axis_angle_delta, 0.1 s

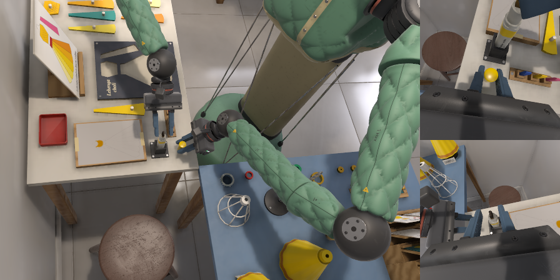R 616 -1 144, 37 68 -63, 88 -48 0, 34. L 562 42 41, 56 -31 -77, -48 -88 0, 24. Camera 986 332 1171, -41 -20 -89, -76 61 22

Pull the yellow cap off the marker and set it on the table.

right position: 0.0 0.0 -0.2; gripper: 1.5
left position: 0.0 0.0 -0.5; gripper: 0.0
